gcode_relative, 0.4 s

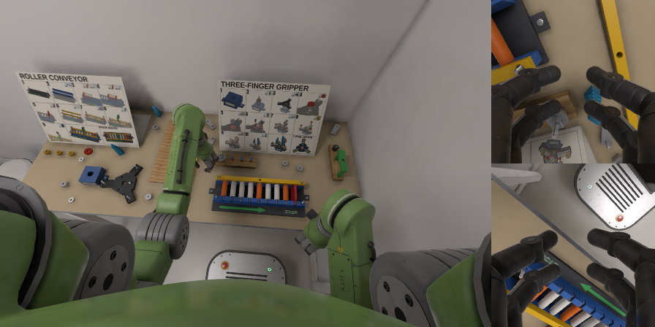R 216 -180 161, 0 0 -100, -70 72 0, 26, tips 18 -21 146, 18 21 147, -18 21 146, -18 -21 146. L 462 191 104, -3 -1 -100, 36 93 -2, 22, tips 18 19 146, 18 -19 146, -18 -19 146, -18 19 146. Base. Camera 95 5 815, 47 4 -88, 8 -100 0

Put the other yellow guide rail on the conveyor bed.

T1 G91 G1 X0.0 Y0.4 Z0.1 A0.0 B0.0 C0.0 S25.7
T2 G91 G1 X8.1 Y57.9 Z-35.0 A-0.1 B-1.4 C17.9 S22.3
